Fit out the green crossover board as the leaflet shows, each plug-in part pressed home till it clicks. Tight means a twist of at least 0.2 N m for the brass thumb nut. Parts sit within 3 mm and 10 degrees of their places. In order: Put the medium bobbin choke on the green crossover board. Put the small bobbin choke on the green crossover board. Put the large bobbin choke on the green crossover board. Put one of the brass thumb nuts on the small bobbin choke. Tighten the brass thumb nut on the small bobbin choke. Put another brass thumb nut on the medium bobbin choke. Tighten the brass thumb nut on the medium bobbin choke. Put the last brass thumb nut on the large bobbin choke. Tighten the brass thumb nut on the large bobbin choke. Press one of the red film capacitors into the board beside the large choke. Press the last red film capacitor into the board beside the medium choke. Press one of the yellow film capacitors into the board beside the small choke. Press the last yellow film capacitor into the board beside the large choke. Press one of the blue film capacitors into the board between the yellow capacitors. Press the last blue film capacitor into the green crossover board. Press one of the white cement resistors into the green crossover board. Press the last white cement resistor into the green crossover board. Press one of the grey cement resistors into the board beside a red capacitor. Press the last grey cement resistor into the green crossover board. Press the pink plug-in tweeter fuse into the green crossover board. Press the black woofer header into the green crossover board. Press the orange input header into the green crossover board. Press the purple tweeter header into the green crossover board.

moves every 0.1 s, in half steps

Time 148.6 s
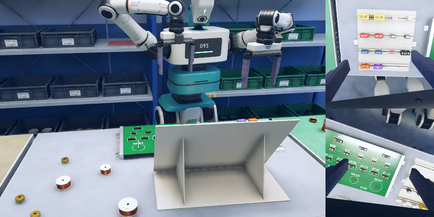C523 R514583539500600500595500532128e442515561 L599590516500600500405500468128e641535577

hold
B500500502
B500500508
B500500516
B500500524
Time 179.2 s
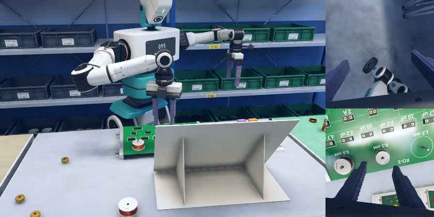C523 R499623487500600500597500476053e428574487 L600621621500600500511500401128e585564695

R499502497 B520499450
L501500496 B523499443
R498500499 B523499443
B520499451
B514499465
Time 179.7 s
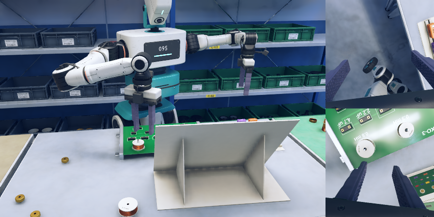C523 R480623475500600500590500457053e410574489 L606621585500600501490501400128e607564661

B507500483
R501498503 L499500504
L500500504
hold
R501502498
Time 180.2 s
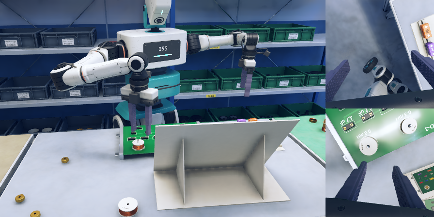C523 R479623474500600500590500456053e408574490 L606621583500600500489500401128e609564657

hold
hold
hold
B502500493
B507500477
B513500462
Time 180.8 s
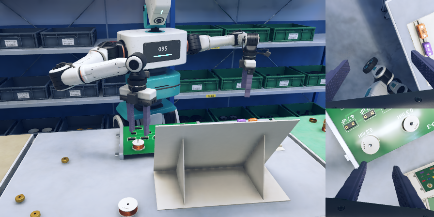C523 R476623473500600500588500453053e405574491 L606621578500600500486500401128e611564652

R497502497 L500500496 B514499458
B511499467
B505500484
R503498503 L500500504
hold
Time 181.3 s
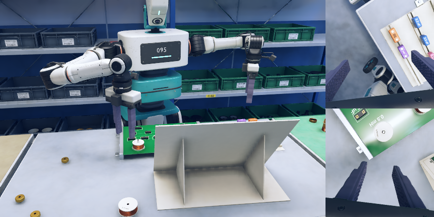C523 R465623470500600500583500445053e397574495 L605621561500600501476501403128e617564634

hold
hold
hold
hold
R500492496500502500525
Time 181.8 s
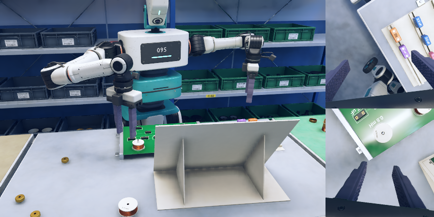C523 R466623470500600500583500445053e397574495 L605621562500600500477500403128e617564635

R502484490501504498500
R504490478500512496500
R504502467500522494500
R506510457501530492500
R508510452502534490500
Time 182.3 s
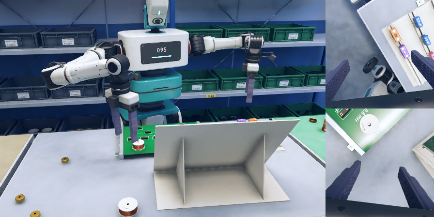C523 R467623462506600501571496430078e398574494 L605621562500600500477500403128e617564635

R509508450502534490500
R508508447500536489500
R508510447500536489500
R508510447500534489500
R508508447500534489500
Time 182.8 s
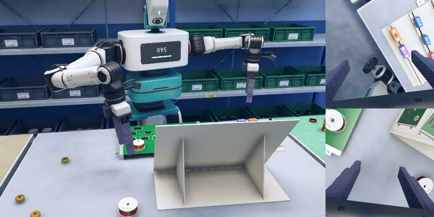C523 R469625447515599499543492410078e401576493 L605621562500600500477500403128e617564635

R508508447500536489500
R510508448500536489500
R507508449500536489500
R508508447498536488500
R508508447498536488500
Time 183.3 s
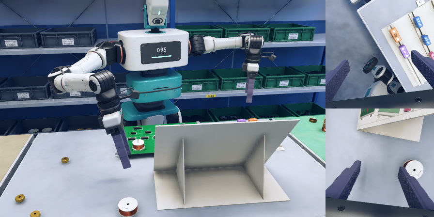C523 R471627434523597493512490401078e405577492 L605621562500600500477500403128e617564635

R506508447500534489500
R506508447500534489500
R506508447500536489500
R508510447500536489500
R509510445500536489500
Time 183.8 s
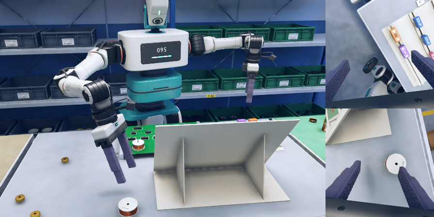C523 R473630419530594485477492403078e411578490 L605621562500600500477500403128e617564635

R506510447500536489500
R505516450500534489500
R504526457500534489500
R504536467500534489500
R503540477499532491500
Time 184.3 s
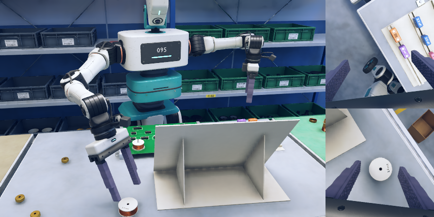C523 R475637406533591475443498418078e417581489 L605621562500600500476500403128e617564635

R501532487498524493500
R500522496500516496500
R499512497499508497500
hold
R500500500500500500500
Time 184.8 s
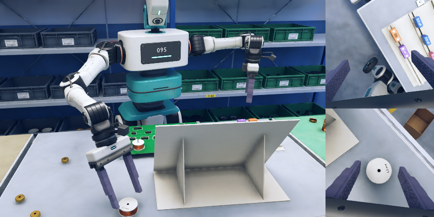C523 R475642405533590471434500425078e416584490 L605621562500600500477500403128e617564635

hold
R502502501
R502518501
R501534498
R501538498
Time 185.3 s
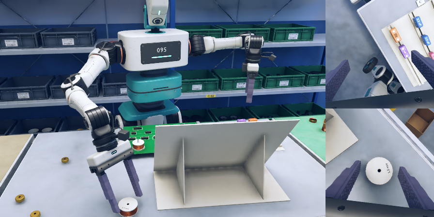C523 R475645404533590471434500425078e417585490 L605621562500600500477500403128e617564635

R503532499
R502518501
R500506500
hold
R500500500500500500460
R500500500500500500460
R500500500500500500460
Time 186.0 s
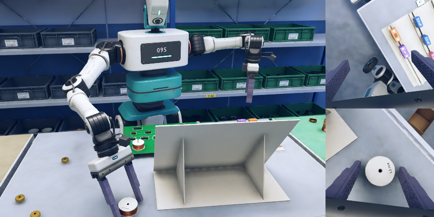C523 R475650404533590471434500425078e418587490 L605621562500600500477500403128e617564635

hold
R500500500500500500460
R500500500500500500490
R500500500500500500490
R500500500500500500490
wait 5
R500478504
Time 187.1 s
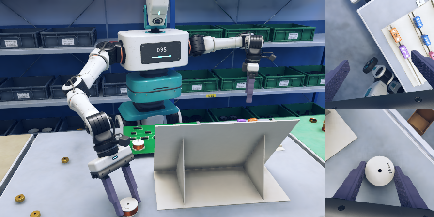C523 R475650404533590471434500425057e418587490 L605621562500600500477500403128e617564635

R499458513
R497448540500490500500
R497452572500480500500
R496460591501472498500
R497468600501464498500
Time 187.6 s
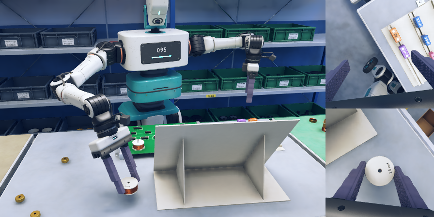C523 R474638419536590475445499417057e403585494 L605621562500600500477500403128e617564635

R499474605503462499500
R507474606502462501500
R519474604502462501500
R528478602503462499500
R541482598503462499500
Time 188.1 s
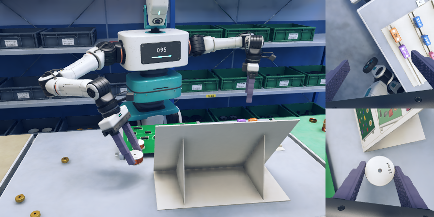C523 R478632447542590490477499403057e391583500 L605621562500600500477500403128e617564635

R554484592500462500500
R566486584500464500500
R574490579503464499500
R580494570503462499500
R585496562500462500500
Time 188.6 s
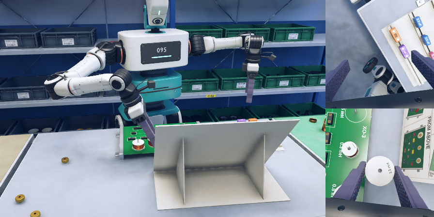C523 R496629470543590506513500401057e400585495 L605621562500600500477500403128e617564635

R587498558500464500500
R587498558499466497500
R585498557499464497500
R583498557500464500500
R580498553500468500500
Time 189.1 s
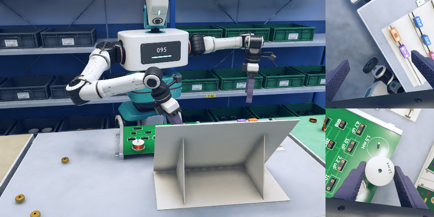C523 R518629484539590519544500410057e424587489 L605621562500600500476500403128e617564635

R573498548501470498500
R549508534501476498500
R527514519498486499500
R510510508499494497500
hold
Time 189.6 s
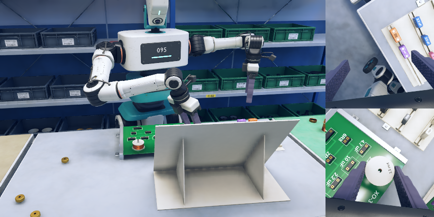C523 R532632494534590527562500422057e437588489 L605621562500600500476500403128e617564635

hold
hold
R501504498
R501510498
R500514500
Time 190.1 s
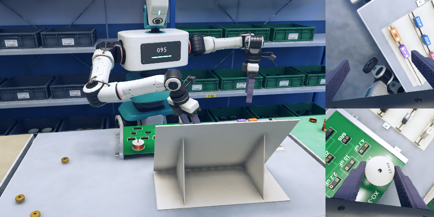C523 R532633494535590527562500422057e437589489 L605621562500600500477500403128e617564635

R500514500
R500518500
R498524499
R498528499
R500528500
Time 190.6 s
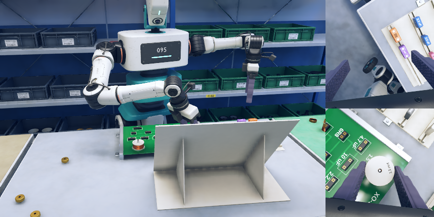C523 R532638494535590527562500422057e436592490 L605621562500600500477500403128e617564635

R500524500
R500516500
R500508500
R500504500
hold
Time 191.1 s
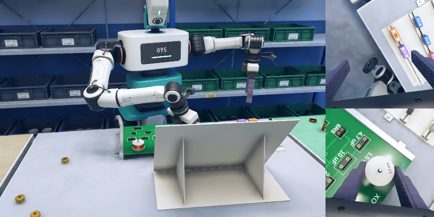C523 R532644494535590527562499422057e436594491 L605621562500600500477500403128e617564635

hold
R500500500499500502516
hold
hold
hold
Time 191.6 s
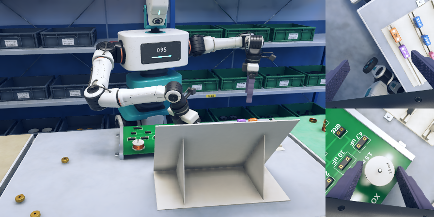C523 R532644494534590527562500422073e437593491 L605621562500600500477500403128e617564635

hold
hold
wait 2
R500478500500500500473
R496454499
R482434486
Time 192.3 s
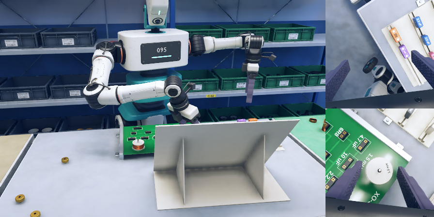C523 R532639494534590527562500422073e436591490 L605621562500600500477500403128e617564635

R464430473
R442448456497496503500
R424474442493492508500
R416492436489490511500
R413500433485490511500
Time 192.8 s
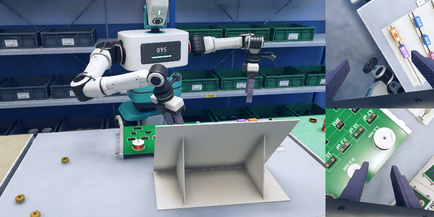C523 R513627479528594522567498426046e426583488 L605621562500600500477500403128e617564635

R413502433485490511500
R413502433487490512500
R413502433485492511500
R413502433485492511500
R414500434485490511500
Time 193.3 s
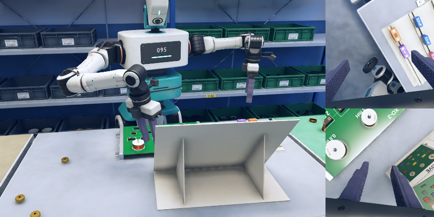C523 R488628460517598510574495432046e414579489 L605621562500600500477500403128e617564635

R415500432485490511500
R415500432485490511500
R413502433486490514500
R413502433484492513500
R413500431485492511500
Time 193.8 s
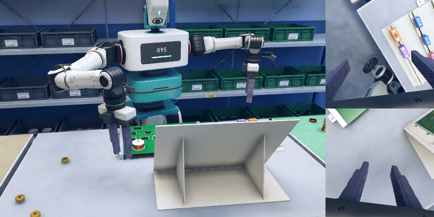C523 R466628443507600499580494440046e405575491 L605621562500600500477500403128e617564635

R413498431485490511500
R414500434485490511500
R414500434485492511500
R415498432485492511500
R415498432485490511500
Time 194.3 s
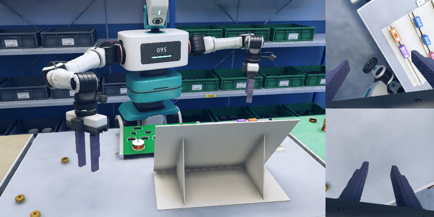C523 R439628422496599484586495449046e399573494 L605621562500600500477500403128e617564635

R415500432483490510500
R413500431483492510500
R413500431485492511500
R417508433485490511500
R424522437482490512500
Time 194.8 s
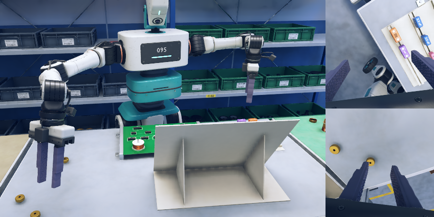C523 R415629404489595470591497458046e397572494 L605621562500600500476500403128e617564635

R438548450485492511500
R458568464486492509500
R481562477488494508500
R493546491491496505500
R501524498
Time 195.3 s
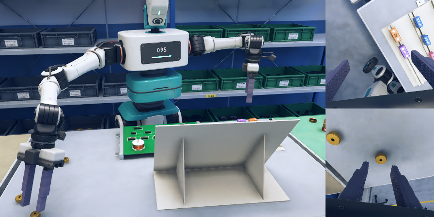C523 R407643397484590460593500463046e396578496 L605621562500600500477500403128e617564635

hold
hold
R500500500
R500504500
R501514498
R501524498
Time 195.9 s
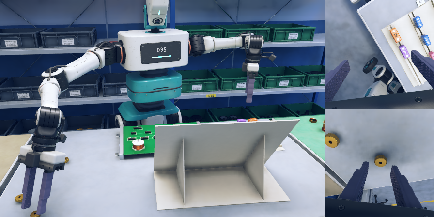C523 R407645397484590459593500463046e396579496 L605621562500600500477500403128e617564635

R501528498
R500524500
R500514500
hold
hold
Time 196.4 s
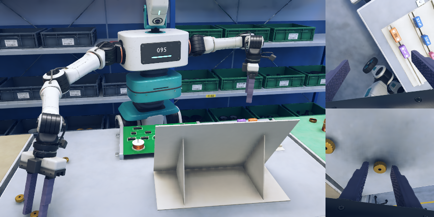C523 R407650396484590459593500463046e397580496 L605621562500600500476500403128e617564635

R500500500500498500460
R500500500500498500460
R500500500500500500460
R500500500500500500460
R500500500500500500474
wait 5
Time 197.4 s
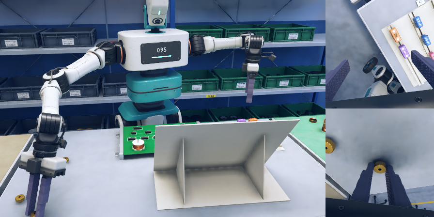C523 R407650396484590459593500464025e397580496 L605621562500600500477500403128e617564635

R503478503
R508458507
R528454526
R550462548
R565476564
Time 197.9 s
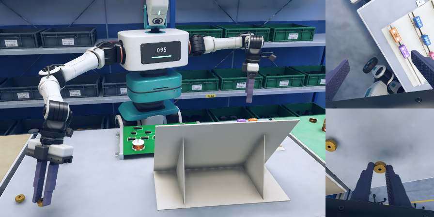C523 R412642401484590459593500464025e392577498 L605621562500600500477500403128e617564635

R573488572
R576494573
R578494574
R577494576
R577494576
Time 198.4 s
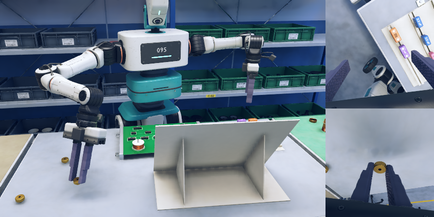C523 R434638422484590459593500464025e389577500 L605621562500600500477500403128e617564635

R578496574
R578496574e524496484
R577494576e532496480
R578492574e539506479
R578494574
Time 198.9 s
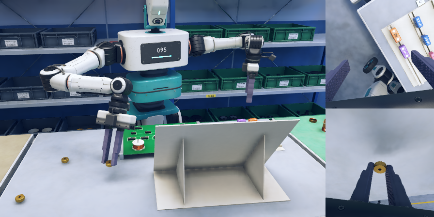C523 R454636441484590459593500464025e396577496 L605621562500600500477500403128e617564635

R576494573
R576492573
R576494573
R578494574e572488475
R578492574e577462475
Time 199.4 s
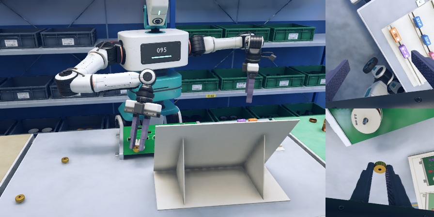C523 R477634464484590459593500464025e413578489 L605621562500600500477500403128e617564635

R576492573e588448479
R574494573e588448485
R573492572e591442493 Le498500499
R568492566e589436503
R553494551e571450507 Le500500500
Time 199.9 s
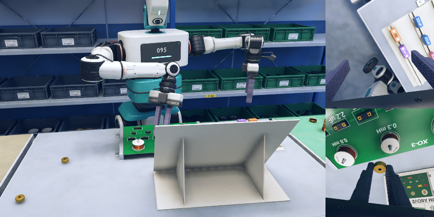C523 R498632483484590459593500464025e439563486 L605621562500600500476500403128e617565635

R533496535e548468508
R517500517e522482504
R505502504e504492501
Re500500500
hold
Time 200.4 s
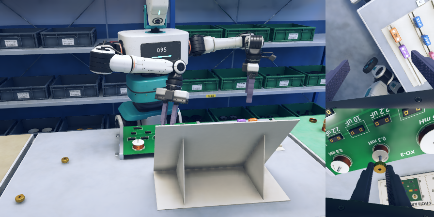C523 R503632488484590459593500464025e445558487 L605621562500600500477500403128e617564635

hold
R498506499
R498512499
R498516499
R500514500
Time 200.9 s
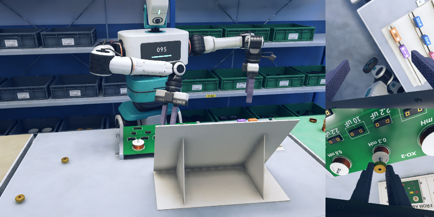C523 R502634488484590459593500464025e445559487 L605621562500600500477500403128e617564635

R500512500
R500512500
R500508500
R500506500
hold
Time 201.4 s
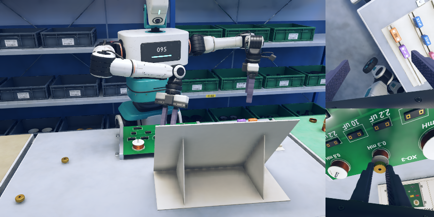C523 R503636488484590459593500464025e445561487 L605621562500600500477500403128e617564635

hold
R498502499500500500517
hold
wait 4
R502500501
hold
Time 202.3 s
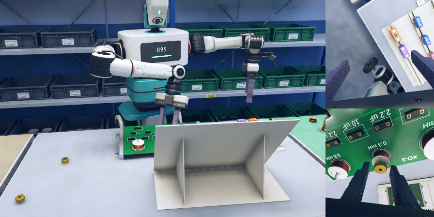C523 R502637488484590459593500464042e445561487 L605621562500600500477500403128e617564635

hold
hold
R500500500505500498500
R500502500513500494500
R499504502520500493500
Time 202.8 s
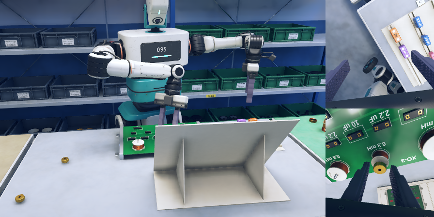C523 R503637488487593465593500464042e443561486 L605621562500600500476500403128e617564635

R501504503525500491500
R501502503529500488500
R501502503530500488500
R501502503528500490500
R501502503525500491500
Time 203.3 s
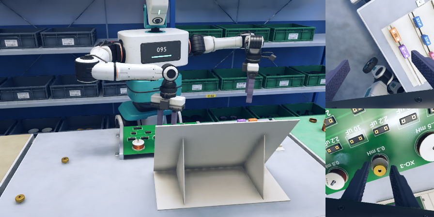C523 R503638489497600491593500464042e432565486 L605621562500600500477500403128e617564635

R501500503520500493500
R502500501513500494500
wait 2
R500500500500500500500
R500500500500500500460
R500500500500500500460
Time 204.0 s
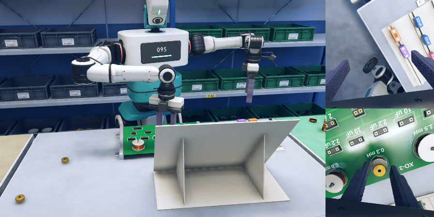C523 R503638489500600500593500464042e428567486 L605621562500600500477500403128e617564635

R500500500500500500460
R500500500500500500466
hold
hold
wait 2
R500502500500544500500
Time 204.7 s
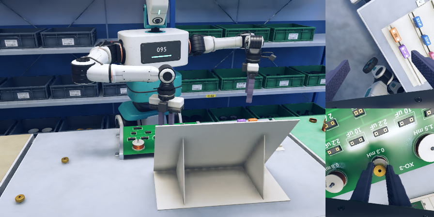C523 R503638489500600500591500460025e428567486 L605621562500600500476500403128e617564635

R500502500500590500500
R500502500500604500500
R500502500500604500500e498498499
R500502500500604500500
R500502500500604500500
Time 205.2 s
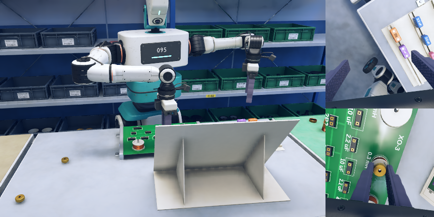C523 R503638489499600500516500401025e428567486 L605621562500600500477500403128e617564635

R500502500501604498500
R500502500501604498500
R500502500500604500500
R500502500500604500500e504496500
R500502500500604500500
